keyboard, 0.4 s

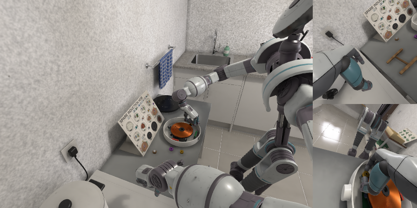R 233 877 1004, -1 100 0, 70 0 -72, 11, tips 24 34 134, 26 76 136, 9 54 92. L -67 747 433, -1 100 0, 77 1 -63, 50, tips 21 -10 153, 21 -106 155, 8 -54 93. Base. Camera 1702, -2 56 83, 100 4 0

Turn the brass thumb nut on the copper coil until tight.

R> a2 w1 e39 x11 thumb 1 6 -2 index 1 -1 -1 middle 0 -1 -4 L> x1
